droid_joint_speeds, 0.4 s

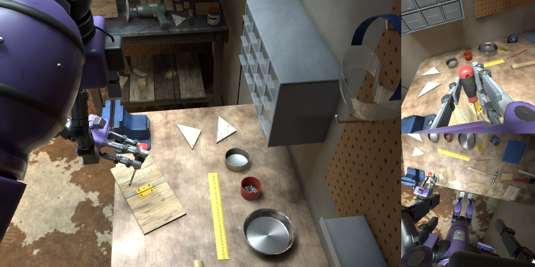R joints 129 47 -66 80 -56 115 -107, 414 5 623, 0 0 -100, 0 -100 0, 128. L joints 3 100 -30 143 -8 -45 -79, 431 307 209, 86 -9 -50, -10 -100 0, 31. Torso joints 552. Camera 526 -418 1042, 8 68 -73, 99 -11 0

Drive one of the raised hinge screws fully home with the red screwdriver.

[0.01, 0.00, 0.00, 0.00, 0.00, 0.00, 0.01, 0.00, -1.15, 0.10, 0.45, -0.22, -2.17, 0.11, 1.48, 1.00, -0.002]
